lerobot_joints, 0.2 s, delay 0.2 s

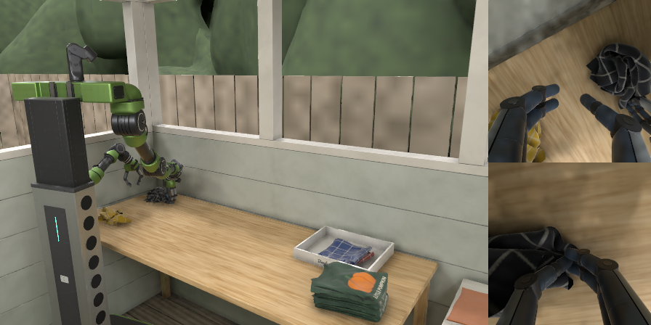R joints -16 38 43 36 -63 111, 671 2 817, -1 -3 -100, -28 -96 3, 0, tips 0 -5 145, 12 2 146, -12 3 146. L joints 3 9 107 28 -83 135, 571 195 937, 8 2 -100, 70 -71 4, 30, tips 0 24 145, 12 -23 147, -12 -23 146. Torso joints 662. Base. Camera -1321 -1398 1659, 88 40 -25, 40 -91 -2
{"right_j1.pos": -15.7, "right_j2.pos": 38.0, "right_j3.pos": 43.2, "right_j4.pos": 35.9, "right_j5.pos": -63.5, "right_j6.pos": 110.7, "right_grip.pos": 0, "right_thumb_x.pos": 0.0, "right_thumb_y.pos": -4.9, "right_thumb_z.pos": 144.5, "right_index_x.pos": 11.5, "right_index_y.pos": 1.7, "right_index_z.pos": 146.2, "right_middle_x.pos": -11.5, "right_middle_y.pos": 2.9, "right_middle_z.pos": 146.0, "left_j1.pos": 2.6, "left_j2.pos": 9.3, "left_j3.pos": 106.7, "left_j4.pos": 27.9, "left_j5.pos": -83.1, "left_j6.pos": 135.2, "left_grip.pos": 23, "left_thumb_x.pos": 0.0, "left_thumb_y.pos": 23.8, "left_thumb_z.pos": 145.4, "left_index_x.pos": 11.5, "left_index_y.pos": -22.9, "left_index_z.pos": 147.1, "left_middle_x.pos": -11.5, "left_middle_y.pos": -22.8, "left_middle_z.pos": 146.4, "t1.pos": 661.7, "forward.pos": 0.0, "left.pos": 0.0, "turn_left.pos": 0.0}

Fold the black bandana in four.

{"right_j1.pos": -15.6, "right_j2.pos": 34.7, "right_j3.pos": 55.5, "right_j4.pos": 33.8, "right_j5.pos": -70.6, "right_j6.pos": 117.2, "right_grip.pos": 0, "right_thumb_x.pos": 0.0, "right_thumb_y.pos": 3.0, "right_thumb_z.pos": 141.7, "right_index_x.pos": 11.5, "right_index_y.pos": -4.8, "right_index_z.pos": 143.2, "right_middle_x.pos": -11.5, "right_middle_y.pos": -2.3, "right_middle_z.pos": 143.9, "left_j1.pos": 2.6, "left_j2.pos": 9.3, "left_j3.pos": 106.7, "left_j4.pos": 27.9, "left_j5.pos": -83.1, "left_j6.pos": 135.2, "left_grip.pos": 24, "left_thumb_x.pos": 0.0, "left_thumb_y.pos": 24.0, "left_thumb_z.pos": 145.5, "left_index_x.pos": 11.5, "left_index_y.pos": -23.7, "left_index_z.pos": 146.9, "left_middle_x.pos": -11.5, "left_middle_y.pos": -22.9, "left_middle_z.pos": 146.3, "t1.pos": 661.8, "forward.pos": 0.0, "left.pos": 0.0, "turn_left.pos": 0.0}
